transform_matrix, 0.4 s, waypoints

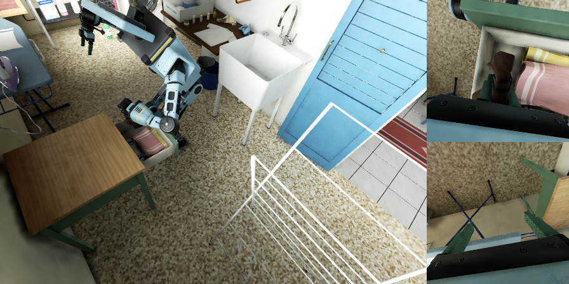R 406 -316 962, 41 0 -91, 0 100 0, 110. L 360 151 659, -19 -19 -96, -1 98 -20, 21. Base. Camera 640 1185 1806, -43 -40 -81, -77 63 10
right matrix: -0.910 -0.001 0.414 0.406 0.001 1.000 0.003 -0.316 -0.414 0.003 -0.910 0.962; gripper: 0.110
left matrix: -0.981 -0.009 -0.194 0.360 0.029 0.980 -0.195 0.151 0.192 -0.197 -0.961 0.659; gripper: 0.021
base: 0.000 0.000 0.000

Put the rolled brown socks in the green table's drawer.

right matrix: -0.911 0.002 0.413 0.407 0.003 1.000 0.001 -0.316 -0.413 0.003 -0.911 0.962
left matrix: -0.981 -0.010 -0.193 0.359 0.028 0.980 -0.197 0.151 0.191 -0.198 -0.961 0.649; gripper: 0.020
